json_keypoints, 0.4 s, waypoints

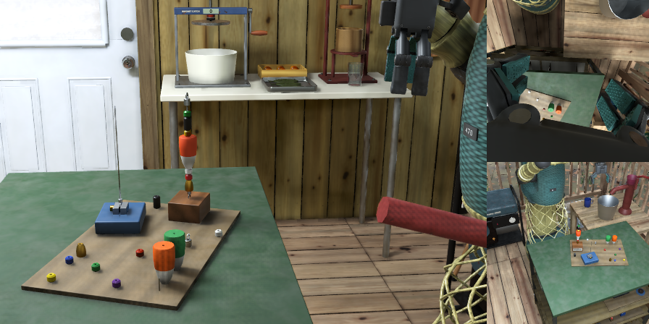R 482 307 347, 5 2 -100, 27 96 3, 112. Camera 857 1235 531, -12 -95 -30, -99 13 0
{"arm": {"points": [475.9, 305.4, 467.0, 465.0, 243.8, 345.2, 500.0, 371.0, 349.2]}}

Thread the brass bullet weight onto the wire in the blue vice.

{"arm": {"points": [527.6, 301.2, 448.7, 504.0, 253.8, 322.4, 585.9, 356.2, 337.7]}}
